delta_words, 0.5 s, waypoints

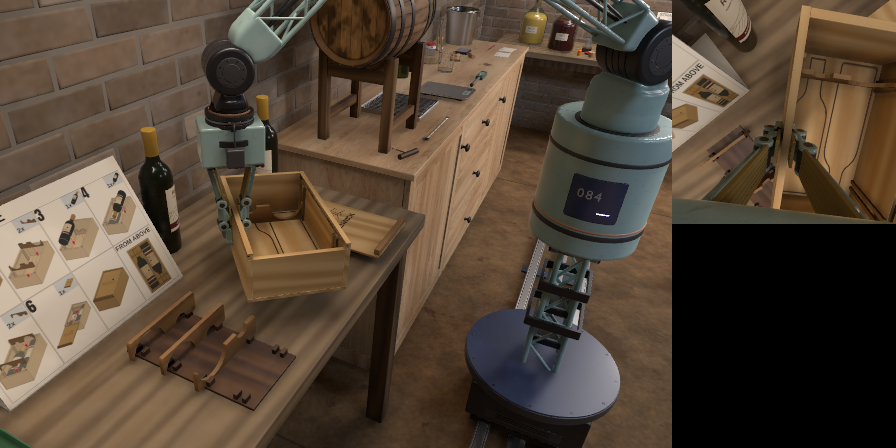R -193 588 933, -3 100 -2, 95 3 32, 9. Camera 730, 2 52 86, 100 -3 0

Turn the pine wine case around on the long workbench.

R right 29 up 1 near 47 tipaway 1 ccw 33 tipright 2 close 9
